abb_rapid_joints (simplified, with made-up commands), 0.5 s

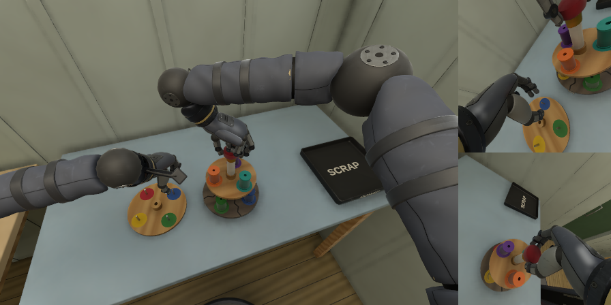R joints 102 -2 -105 78 97 -114 166, 495 -6 229, 0 0 -100, 0 -100 0, 38, tips 15 20 124, 24 72 126, 6 72 125, -10 40 61, -21 40 54. L joints 63 56 -78 132 38 -76 67, 455 165 141, 0 0 -100, -98 17 0, 38, tips 15 -20 124, 24 -73 125, 6 -73 125, -10 -40 66, -22 -39 60. Torso joints 720. Base. Head 0 48. Camera 129 1 630, 67 0 -74, 0 -100 0
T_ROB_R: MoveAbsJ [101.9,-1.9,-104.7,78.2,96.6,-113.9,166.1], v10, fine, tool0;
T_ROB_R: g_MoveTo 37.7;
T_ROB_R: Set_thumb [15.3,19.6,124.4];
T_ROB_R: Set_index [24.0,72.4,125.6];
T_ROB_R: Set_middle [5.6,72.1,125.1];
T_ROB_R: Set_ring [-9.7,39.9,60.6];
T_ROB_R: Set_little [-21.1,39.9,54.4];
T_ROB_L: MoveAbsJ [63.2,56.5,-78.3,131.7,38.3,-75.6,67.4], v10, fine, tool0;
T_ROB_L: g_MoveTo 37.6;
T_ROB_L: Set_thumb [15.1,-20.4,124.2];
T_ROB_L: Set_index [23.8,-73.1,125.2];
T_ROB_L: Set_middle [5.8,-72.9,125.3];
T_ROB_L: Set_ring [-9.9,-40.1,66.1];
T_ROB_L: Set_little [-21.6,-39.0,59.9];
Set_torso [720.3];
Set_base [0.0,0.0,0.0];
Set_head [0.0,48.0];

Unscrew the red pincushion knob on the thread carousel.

T_ROB_R: MoveAbsJ [107.9,6.5,-107.9,101.0,78.5,-97.5,134.2], v200, fine, tool0;
T_ROB_R: g_MoveTo 22.6;
T_ROB_R: Set_thumb [16.4,41.8,119.5];
T_ROB_R: Set_index [22.9,61.3,123.5];
T_ROB_R: Set_middle [5.5,62.2,122.3];
T_ROB_R: Set_ring [-9.6,41.2,57.0];
T_ROB_R: Set_little [-21.2,40.9,52.0];
T_ROB_L: MoveAbsJ [63.2,56.4,-78.3,131.6,38.3,-75.7,67.4], v10, fine, tool0;
T_ROB_L: g_MoveTo 37.4;
T_ROB_L: Set_thumb [15.2,-20.2,124.3];
T_ROB_L: Set_index [23.8,-72.9,125.3];
T_ROB_L: Set_middle [5.8,-73.1,125.3];
T_ROB_L: Set_ring [-10.0,-40.2,66.0];
T_ROB_L: Set_little [-20.6,-38.6,59.7];
